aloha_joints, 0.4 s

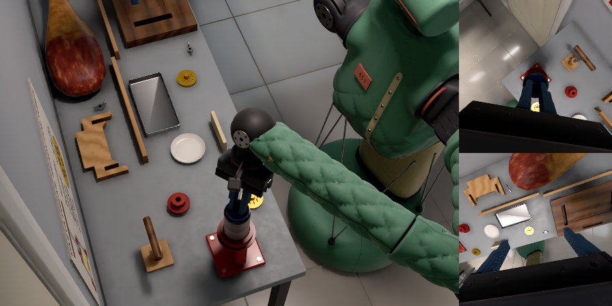R joints -5 122 25 107 -54 96 -133, 594 -495 346, 0 0 -100, -34 -94 0, 110. L joints 120 39 -95 112 97 -100 -87, 700 131 260, 29 20 -94, 39 -92 -8, 14. Torso joints 500. Camera 1048 578 1439, -30 -41 -86, -82 57 1
[2.097, 0.684, -1.665, 1.962, 1.687, -1.744, -1.521, 0.13, -0.095, 2.125, 0.435, 1.862, -0.951, 1.674, -2.320, 1.00, 0.500]

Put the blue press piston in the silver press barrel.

[2.093, 0.664, -1.678, 1.956, 1.683, -1.766, -1.522, 0.00, -0.095, 2.125, 0.436, 1.863, -0.950, 1.674, -2.319, 1.00, 0.500]
